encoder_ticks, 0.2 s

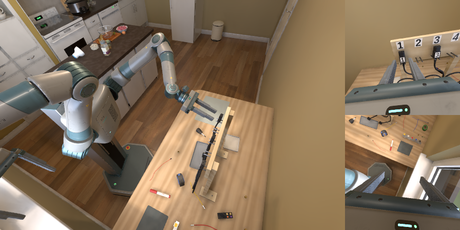R joints 151 -13 62 109 31 100 67, 178 -478 570, 21 -1 -98, -5 -100 0, 128. L joints 125 25 -117 113 37 -54 101, 751 15 405, 89 -28 -35, -30 -95 0, 44. Torso joints 669. Base. Camera 656 -529 1072, -14 61 -78, 99 14 -7
3769,1905,2756,3291,2399,3186,2816,128,3470,2329,716,3330,2473,1435,3198,44,669,0,0,2048

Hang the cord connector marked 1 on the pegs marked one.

3768,1905,2756,3291,2400,3186,2816,128,3506,2360,729,3411,2497,1393,3207,44,669,0,0,2048
